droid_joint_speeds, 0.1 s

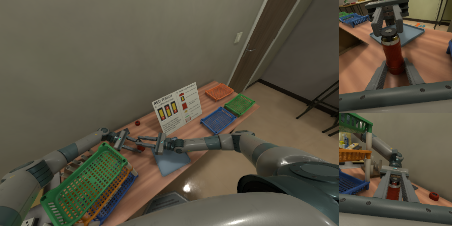R joints 36 33 -88 97 -125 -20 -15, 510 83 124, 39 92 0, 92 -39 0, 30. L joints 46 33 -79 66 -50 67 -110, 512 89 19, -35 -81 -47, -92 39 0, 48. Torso joints 832. Base. Camera 132 -19 775, 64 -17 -75, -25 -97 0

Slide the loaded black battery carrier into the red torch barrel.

[0.00, 0.00, 0.00, 0.00, 0.00, 0.00, 0.00, 1.00, 0.00, 0.00, 0.00, 0.00, 0.00, 0.00, 0.00, 0.70, 0.000, 0.000, 0.000, 0.00]
